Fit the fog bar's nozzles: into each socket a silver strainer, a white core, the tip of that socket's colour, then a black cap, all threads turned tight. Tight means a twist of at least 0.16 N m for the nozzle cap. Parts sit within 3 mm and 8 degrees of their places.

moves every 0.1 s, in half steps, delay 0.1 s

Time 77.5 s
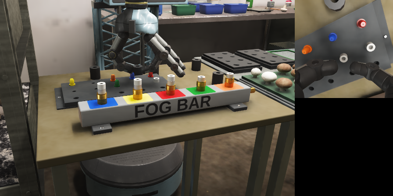C523 R495566441500600500599500483019t500478658i530625657m500520660r470625657e472398499

R501524498
R500520500
R500516500t500502500m500498500
R500508500t500505500m500495500
R500504500m500495500
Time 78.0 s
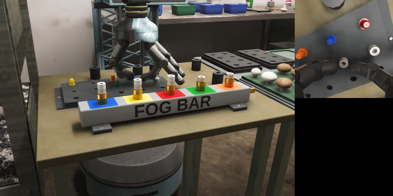C523 R495571441500600500598500483019t500478658i530625657m500520660r470625657e472402496

R500502500t500504500m500494500
Rt500504500m500494500
Rt500499500m500499500
Rt500500499i500498502m500497498r500498502
Rt500502497i500493506m500495496r500494505
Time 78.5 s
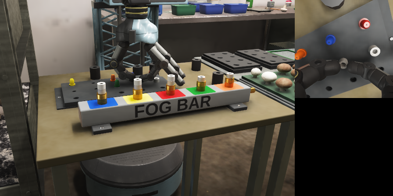C523 R495572441500600500599500483010t500482659i530625657m500515661r470625657e473402495

R500496500t500502498m500496497r500493506
R499486502t500504498i500492506m500495498r500492506
R506466496i500492506r500492506
R516444487i500492506r500492506
R534430470i500492505r500492505
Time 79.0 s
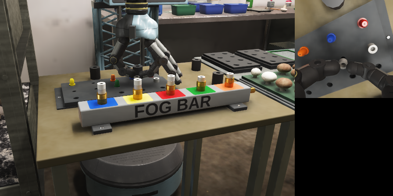C523 R496568440500600500598500483010t500482658i530614665m500514660r470615665e472400497

R556430452i500492505r500492505
R574440438i500493505r500493504
R581450430i500492504r500493504
R584460427
R587468425i500498501r500495503e538530471
